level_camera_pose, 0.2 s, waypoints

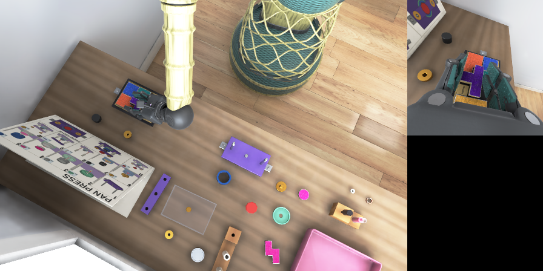R -234 1067 356, -71 61 36, 46 0 89, 46. Camera 1933, 0 98 22, 100 0 0
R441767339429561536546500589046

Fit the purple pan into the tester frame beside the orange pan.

R441767339429561536546500589036
